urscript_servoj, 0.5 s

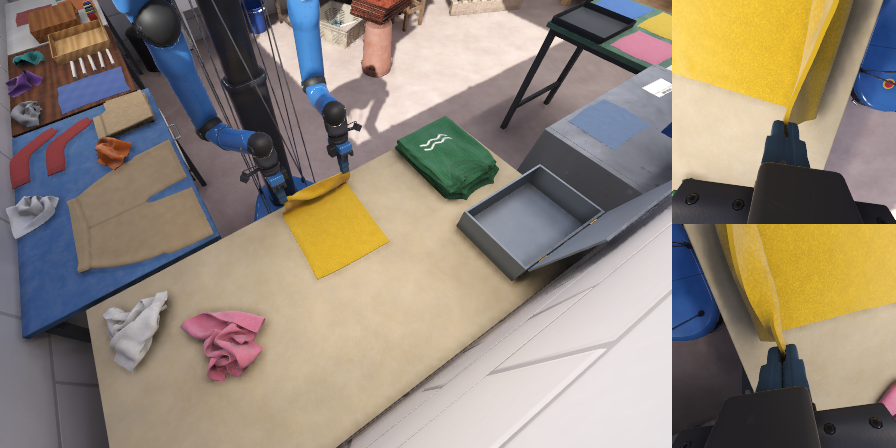R joints -18 -9 122 -5 -100 -70, 406 -127 931, 24 -1 -97, 97 -5 24, 6. L joints -16 -7 121 -3 -100 -77, 418 130 931, 24 -1 -97, -97 4 -24, 3. Torso joints 757. Base. Camera 1072 -269 1792, -46 24 -85, 54 84 -6
servoj([-0.3193, -0.1553, 2.1307, -0.0843, -1.7470, -1.2290]) # right
rq_move(239) # right
servoj([-0.2816, -0.1286, 2.1047, -0.0543, -1.7405, -1.3489]) # left
rq_move(248) # left
set_torso([0.757])
set_base([0.000, 0.000, 0.0000])

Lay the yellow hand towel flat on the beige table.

servoj([-0.2195, 0.0795, 1.7936, 0.0024, -1.8939, -1.2908]) # right
rq_move(236) # right
servoj([-0.2363, 0.1258, 1.7371, 0.0027, -1.8818, -1.3941]) # left
rq_move(254) # left
